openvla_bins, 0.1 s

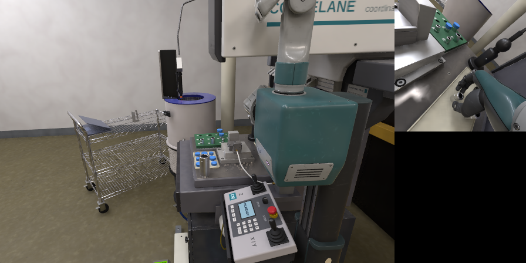R 409 92 1319, 3 93 35, -33 -32 89, 26, tips 15 26 125, 23 67 126, 6 68 125, -10 40 66, -22 39 59. Base. Camera 610, -3 -93 -36

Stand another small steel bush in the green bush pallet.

128 129 128 128 128 128 44 128 130 128 128 126 128 128 126 128 128 128 128 128 128 128 128 128 128
